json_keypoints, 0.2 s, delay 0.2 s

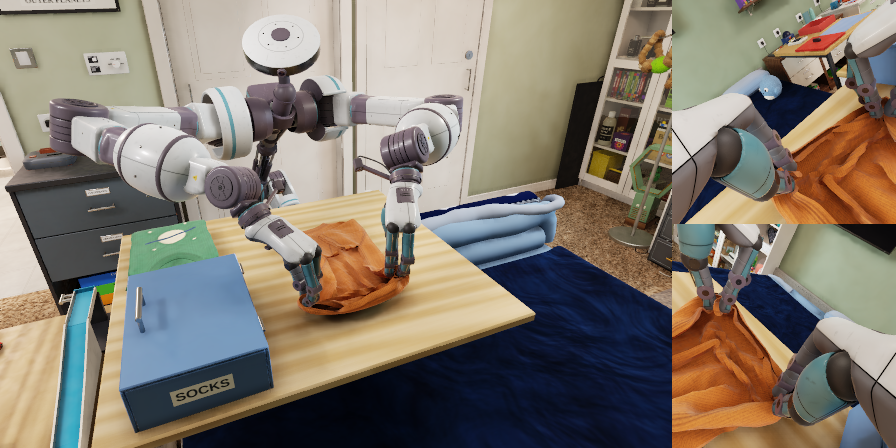R 877 -305 916, 16 12 -98, 95 24 19, 0, tips 21 46 154, 29 64 155, 6 66 155. L 925 -134 941, 11 -16 -98, -85 50 -17, 0, tips 19 -46 154, 31 -64 155, 5 -64 156. Base. Camera 1467 -595 1407, -76 46 -46, 53 85 -2
{"right": {"points": [858.2, -319.9, 1033.3, 867.9, -307.6, 913.9, 886.9, -302.8, 917.6], "thumb": [20.5, 45.8, 154.4], "index": [28.7, 63.9, 155.2], "middle": [6.2, 65.9, 155.0]}, "left": {"points": [911.5, -115.3, 1059.1, 916.0, -129.2, 939.6, 933.0, -139.1, 943.0], "thumb": [19.0, -45.7, 154.5], "index": [30.6, -63.9, 155.3], "middle": [5.0, -63.7, 155.9]}, "base": [0.0, 0.0, 0.000]}

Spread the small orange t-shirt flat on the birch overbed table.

{"right": {"thumb": [24.5, 79.5, 140.7], "index": [28.7, 41.3, 145.4], "middle": [6.8, 55.2, 149.5]}, "left": {"points": [912.4, -113.8, 1059.0, 916.9, -127.7, 939.5, 933.9, -137.6, 943.0], "thumb": [22.5, -59.7, 151.0], "index": [29.6, -55.4, 152.3], "middle": [6.0, -57.7, 153.4]}}
